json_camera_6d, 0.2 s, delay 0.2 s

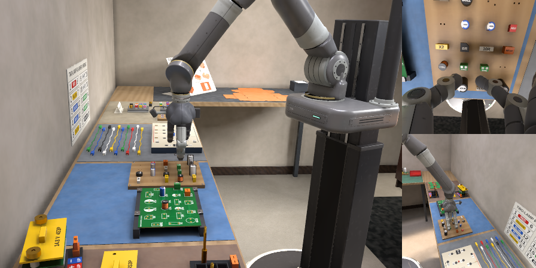R -72 59 1306, -3 96 29, -12 -29 95, 22, tips 0 -24 176, 30 117 164, 0 22 178, -30 125 157. Base. Camera 518, 3 -96 -29
{"arm": {"position": [-0.072, 0.059, 1.306], "rotation": [-0.993, 0.006, -0.121, -0.118, -0.290, 0.950], "gripper": 0.022, "thumb": [0.000, -0.024, 0.176], "index": [0.030, 0.117, 0.164], "middle": [0.000, 0.022, 0.178], "ring": [-0.030, 0.125, 0.157]}, "base": [0.000, 0.000, 0.000]}

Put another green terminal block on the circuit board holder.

{"arm": {"position": [-0.079, 0.093, 1.354], "rotation": [-0.994, 0.004, -0.114, -0.110, -0.290, 0.951], "gripper": 0.023, "thumb": [0.000, -0.024, 0.176], "index": [0.030, 0.121, 0.160], "middle": [0.000, 0.022, 0.178], "ring": [-0.030, 0.125, 0.157]}, "base": [0.000, 0.000, 0.000]}
